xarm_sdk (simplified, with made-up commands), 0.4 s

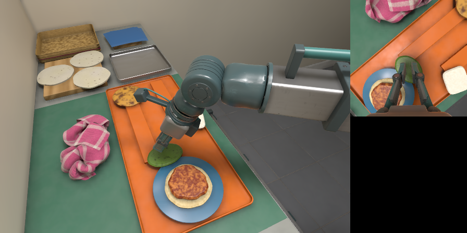R 497 554 68, 26 32 -91, 78 -63 0, 14. Camera 169 643 498, 66 -26 -71, -38 -92 -2
arm.set_servo_cartesian([497.0, 554.4, 67.8, 179.9, -24.6, 51.3])
arm.set_gripper_position(122)

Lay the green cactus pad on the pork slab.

arm.set_servo_cartesian([506.3, 566.8, 38.0, 179.9, -24.6, 51.3])
